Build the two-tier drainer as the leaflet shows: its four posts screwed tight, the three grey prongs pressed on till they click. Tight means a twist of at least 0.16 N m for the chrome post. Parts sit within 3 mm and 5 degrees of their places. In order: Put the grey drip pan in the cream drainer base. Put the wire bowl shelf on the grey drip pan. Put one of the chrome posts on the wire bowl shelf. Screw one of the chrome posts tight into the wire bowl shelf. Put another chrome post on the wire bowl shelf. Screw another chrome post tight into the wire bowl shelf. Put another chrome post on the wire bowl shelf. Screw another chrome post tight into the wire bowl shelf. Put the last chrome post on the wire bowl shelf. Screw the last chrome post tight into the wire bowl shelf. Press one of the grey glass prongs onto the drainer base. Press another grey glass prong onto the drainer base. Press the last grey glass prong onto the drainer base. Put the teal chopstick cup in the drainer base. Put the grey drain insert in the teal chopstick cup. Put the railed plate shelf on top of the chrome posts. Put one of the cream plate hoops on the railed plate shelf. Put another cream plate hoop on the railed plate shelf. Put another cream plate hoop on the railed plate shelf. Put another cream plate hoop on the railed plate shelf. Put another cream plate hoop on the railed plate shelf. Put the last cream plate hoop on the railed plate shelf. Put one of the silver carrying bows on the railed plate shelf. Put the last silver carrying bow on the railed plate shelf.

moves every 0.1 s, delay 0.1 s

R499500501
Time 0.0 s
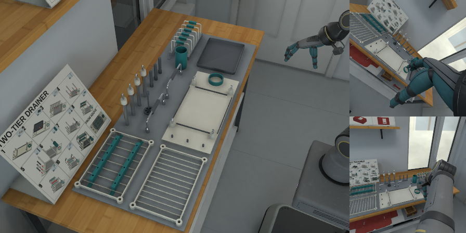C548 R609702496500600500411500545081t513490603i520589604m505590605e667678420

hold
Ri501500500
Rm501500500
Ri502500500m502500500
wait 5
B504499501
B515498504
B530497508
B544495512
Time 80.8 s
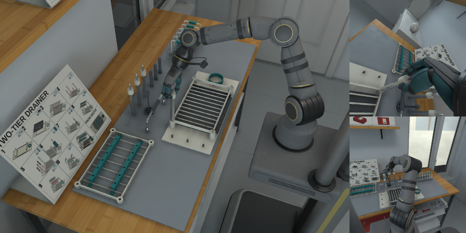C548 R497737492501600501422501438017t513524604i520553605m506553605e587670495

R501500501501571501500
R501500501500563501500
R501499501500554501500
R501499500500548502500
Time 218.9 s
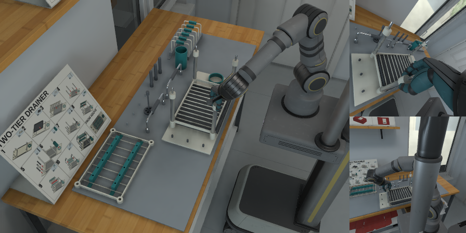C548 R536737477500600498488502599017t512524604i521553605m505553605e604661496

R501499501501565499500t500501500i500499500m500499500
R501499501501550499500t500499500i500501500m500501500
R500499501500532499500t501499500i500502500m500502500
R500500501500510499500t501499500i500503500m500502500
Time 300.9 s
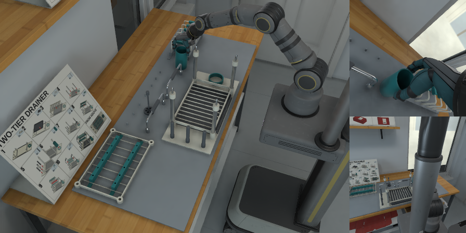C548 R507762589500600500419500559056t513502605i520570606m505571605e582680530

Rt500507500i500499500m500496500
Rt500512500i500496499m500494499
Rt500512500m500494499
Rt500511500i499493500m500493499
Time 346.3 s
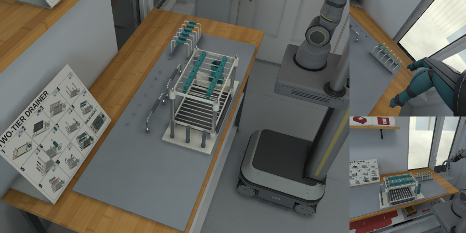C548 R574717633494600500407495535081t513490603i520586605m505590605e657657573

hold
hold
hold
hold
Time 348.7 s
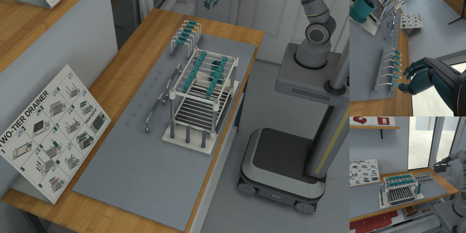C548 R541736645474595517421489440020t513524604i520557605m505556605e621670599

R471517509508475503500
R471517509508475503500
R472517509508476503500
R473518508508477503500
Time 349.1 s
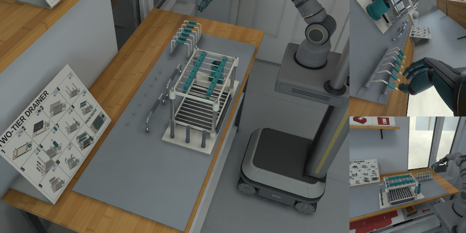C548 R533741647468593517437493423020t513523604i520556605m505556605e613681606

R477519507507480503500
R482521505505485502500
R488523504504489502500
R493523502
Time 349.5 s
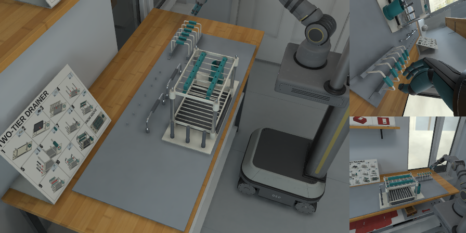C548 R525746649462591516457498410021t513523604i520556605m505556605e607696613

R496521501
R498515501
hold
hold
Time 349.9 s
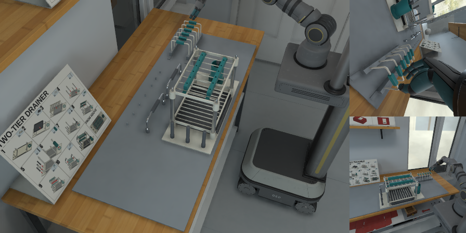C548 R522753650459590516464500407021t513523604i520556605m505556605e605702615

hold
R501500500
hold
hold
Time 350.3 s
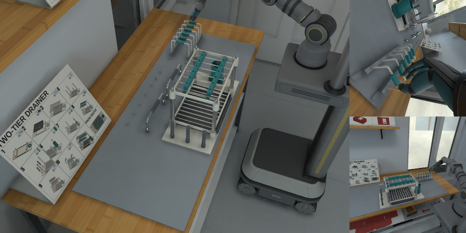C548 R522755650459590516463500407021t513523604i520556605m505556605e605702615

hold
R500508500
R500515500
R500521500
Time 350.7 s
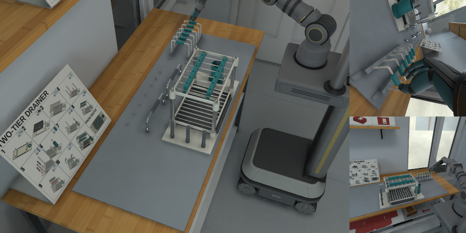C548 R522756650459590516463500407021t513523604i520556605m505556605e605702615

R500520500
R501515500
hold
hold
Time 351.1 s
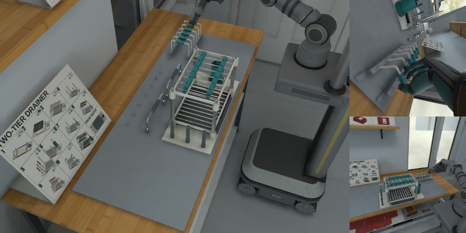C548 R522761650459590516463500407021t513523604i520556605m505556605e604704615

Rt500502500i500498500m500498500
Rt500504500i500496500m500496500
Rm500496500
Rt500504500i500496500m500496500
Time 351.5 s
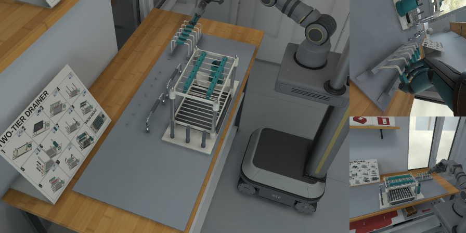C548 R523762650459590516463500407016t513525604i520554605m505553605e604704615

Rt500503500i500496500m500496500
Rt500503500i500496500m500496500
Rt500499500i500496500m500495500
Rt500501500i499500500m500499500
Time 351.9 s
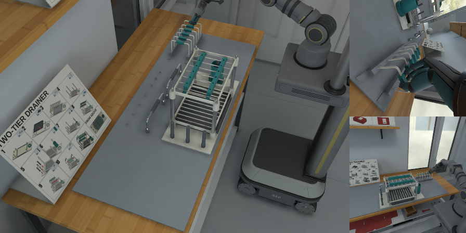C548 R523762650459590516463500407010t513527605i520550605m505549605e604704615

Rt500506498i499499499m500499499
Rt501511497i499498499m500498498
Rt501512497i499496499m500496498
Rt501510497i499495498
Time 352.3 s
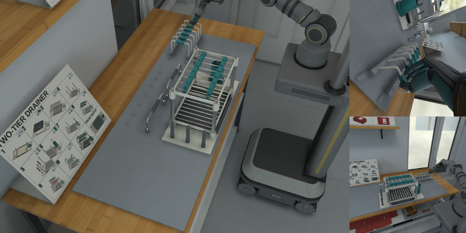C548 R523762650459590516463500407009t513528604i520549605m505549605e604704615

Ri499494498m499495498
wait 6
R501486500
R501472500
R504459499
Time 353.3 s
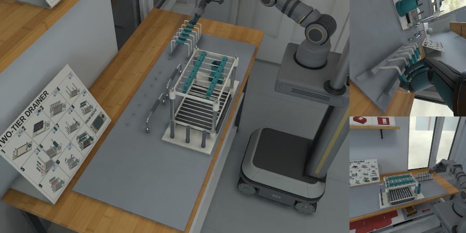C548 R523762650459590516463500407008t513529604i519549605m505549605e604704615

R509452497
R518446493e513457485
R527441487e518446478
R530442479
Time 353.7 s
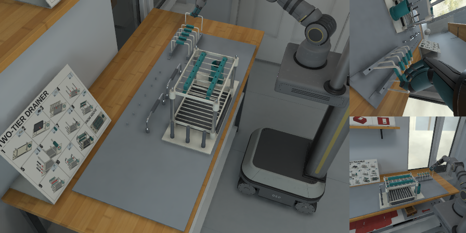C548 R525748649459590516463500407008t513529604i519549605m505549605e607696613

R529445469
R523453458
R517460446500499500500
R512467437
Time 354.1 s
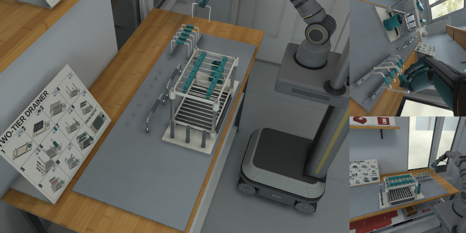C548 R533732642459590516463500407008t513529604i519549605m505549605e614679604

R509471432
R507473430
R507473429
R507474428t500509497m500495498
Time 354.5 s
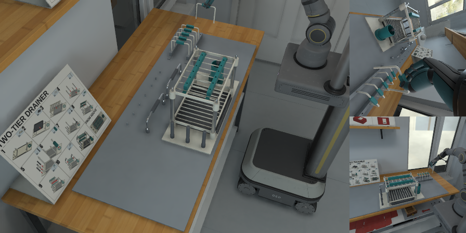C548 R536722622458589516464500407008t513529604i519549605m505549605e623667592

R507473428
R506474428
R506473429
R506474429
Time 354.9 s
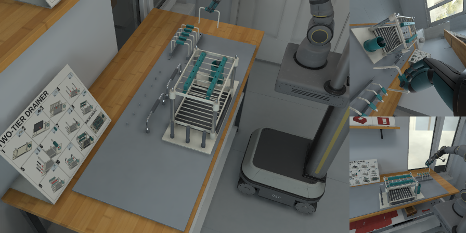C548 R538714601459590517464500407008t513529604i519549605m505549605e633660583

R506474429
R504476428
R501478428
R497482428
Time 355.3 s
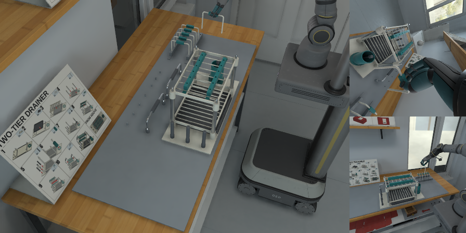C548 R540707582459590516464500407008t513528604i519549605m505549605e642658578

R493486428
R488491428
R484495427
R482498427
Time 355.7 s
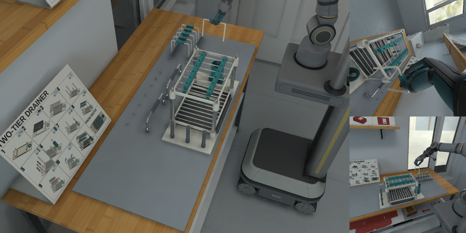C548 R539702560459590517464501407008t513528604i519549605m505549605e643658575

R481499427
R480499427
R480499426
R480500426
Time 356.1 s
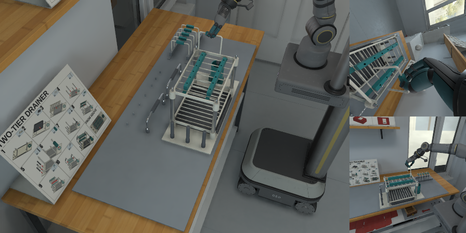C548 R534702537459590517464501407008t513528604i519549605m505549605e635659572

R480500427
R480500429
R481501433
R484503443
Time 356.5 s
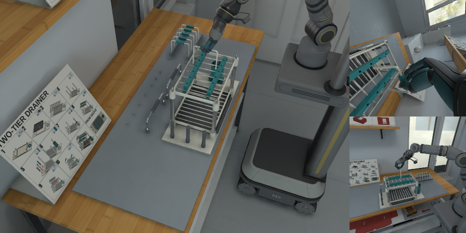C548 R527702512459590516464501407008t513528604i519549605m505549605e623665564

R488506455
R492510471
R496513484
R498511493
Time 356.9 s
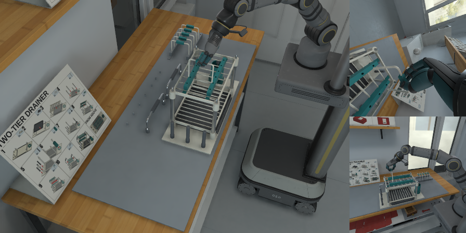C548 R523703497459590516464501407008t513528604i519549605m505549605e614673555

hold
hold
hold
hold
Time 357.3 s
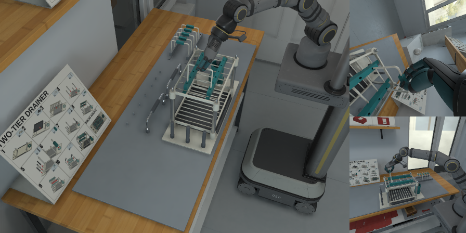C548 R522706494459590516464500407008t513528604i519549605m505549605e614674554

hold
Ri500496499
hold
hold
hold
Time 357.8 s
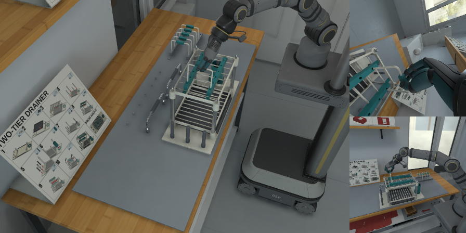C548 R522706494459590516464500407008t513529604i520549605m505549605e614674554

hold
R500499502
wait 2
R499500502499499500500
R498501503498499500500
R498502503497499499500
R498503502
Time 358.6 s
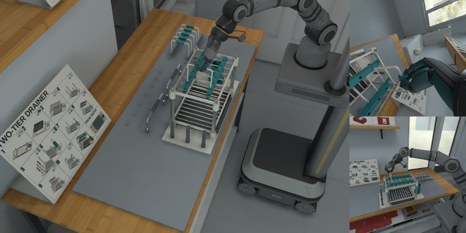C548 R522706495459590515464500407008t513529604i520549605m505549605e613674555

R499505502
R499506502
R500505502
hold
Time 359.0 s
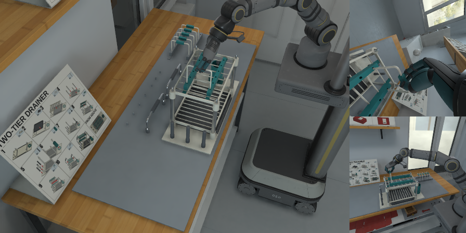C548 R521708495459590513465498406008t513529604i520549605m505549605e613674555

hold
hold
hold
R500504501
R500508501
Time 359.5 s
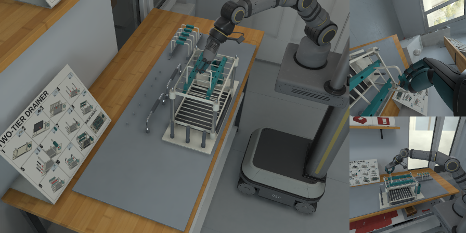C548 R521709495460590513465498406008t513529604i520549605m505549605e613674556

R500512501
R500513501t500507498m500496498
Rt500502499i500499499m500499499
Rt500499500i500501500m500501500e503499498
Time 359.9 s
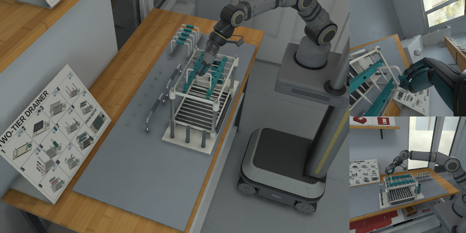C548 R521712495460590513465498406008t513528604i520549605m505549605e613674556

Rt500499500i500502500
R501500501t500499500i500502500m500502500
Rt500498500i500503500m500503500
Rt500498500
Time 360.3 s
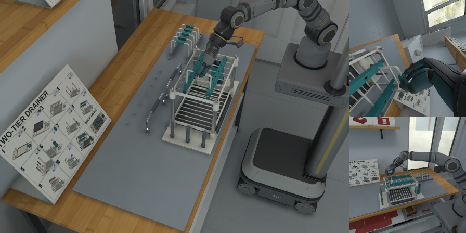C548 R521713495460590513465498406012t513526604i520551605m505551605e614673555

Ri500503500m500503500
hold
hold
hold
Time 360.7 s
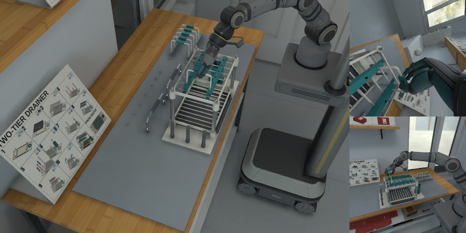C548 R521713495459590513465498406017t513525604i520554605m505554605e614673555

hold
R500486502t500497500i500502500m500502500
R501473506
R504468518
R509472534
R513481551
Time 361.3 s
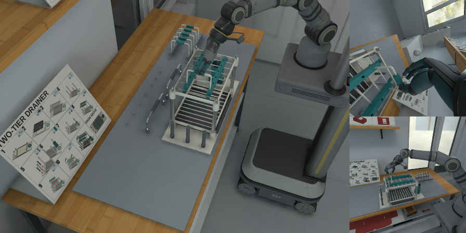C548 R521709495459590513465498406021t512523604i520556605m505556605e614673556

R517490563500500499500
R519496571500500498500
R520499574
R520500575
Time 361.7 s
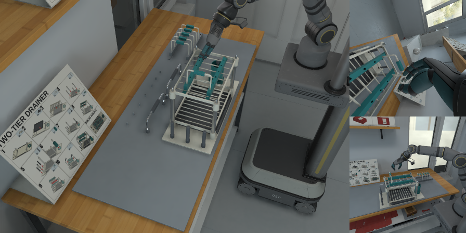C548 R525703510459590513465498406022t512522604i520556605m505556605e622665565

R520501575500500498500
R520501575
R520501575500501498500
R519501575
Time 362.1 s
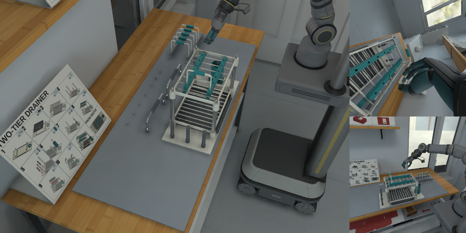C548 R532703535461591513465498406022t512522604i520556605m505556605e633660573

R518502575500501498500
R514505574
R510509574
R505514574
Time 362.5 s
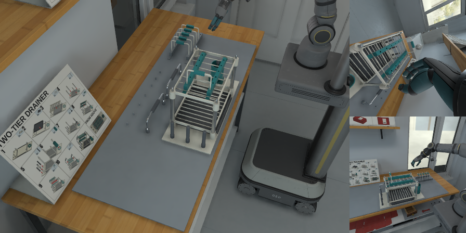C548 R537704557462592513464499407022t512522604i520556605m505556605e640658576

R500518573501500499500
R496522573
R493525572
R491527572
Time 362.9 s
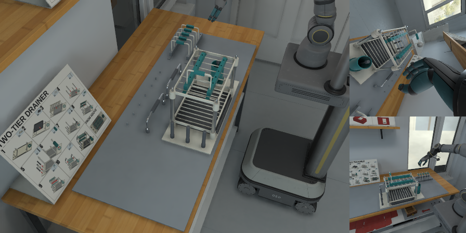C548 R538709579463592513464499407022t512522604i520556605m505556605e637659579

R491527572
R491527572
R491528572
R491528572e467525530
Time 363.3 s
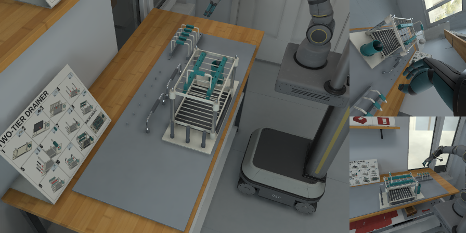C548 R535717600463592514464500407022t512522604i520556605m505556605e629662586

R490528572
R489529570
R488531566
R483536558
